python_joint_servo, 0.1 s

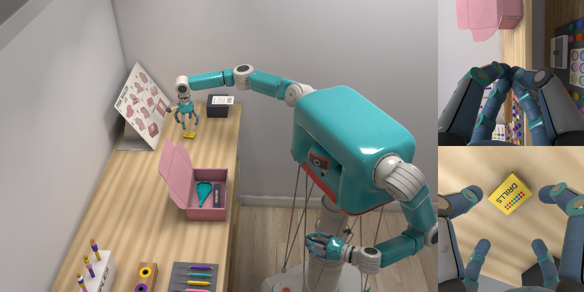R joints 30 80 -33 53 87 -82 107, 384 -714 943, 0 0 -100, -64 -77 0, 76, tips 0 -45 123, 44 0 123, 0 44 123, -44 0 123. L joints -32 8 5 136 84 -69 -20, 263 175 963, 52 -83 -19, -71 -29 -64, 0, tips 0 5 123, 9 0 124, 0 -6 123, -9 0 123. Torso joints 514. Base. Camera 881 925 2196, -29 -71 -64, -91 41 -5
right.servo_j([0.529, 1.397, -0.579, 0.934, 1.524, -1.436, 1.864])
right.gripper.move(0.076)
right.move_thumb(0.000, -0.045, 0.123)
right.move_index(0.044, 0.000, 0.123)
right.move_middle(0.000, 0.044, 0.123)
right.move_ring(-0.044, 0.000, 0.123)
left.servo_j([-0.564, 0.136, 0.085, 2.372, 1.465, -1.199, -0.354])
left.gripper.move(0.000)
left.move_thumb(0.000, 0.005, 0.123)
left.move_index(0.009, 0.000, 0.124)
left.move_middle(0.000, -0.006, 0.123)
left.move_ring(-0.009, 0.000, 0.123)
torso.move(0.514)
base.move(0.000, 0.000, 0.000)

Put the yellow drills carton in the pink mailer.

right.servo_j([0.517, 1.388, -0.580, 0.933, 1.519, -1.420, 1.866])
left.move_thumb(0.000, 0.001, 0.121)
left.move_index(0.002, 0.000, 0.121)
left.move_middle(0.000, 0.000, 0.120)
left.move_ring(-0.004, 0.000, 0.120)
